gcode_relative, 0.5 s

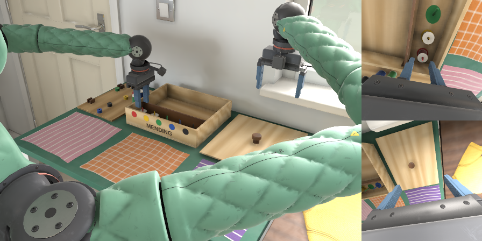R 828 -320 233, 0 0 -100, 0 -100 0, 110. L 767 163 83, 0 0 -100, -100 -2 0, 38. Base. Camera -142 -595 671, 73 47 -50, 54 -84 0

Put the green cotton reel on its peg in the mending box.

T2 G91 G1 X23.2 Y28.0 Z19.2 A0.1 B0.0 C17.1 S41.1
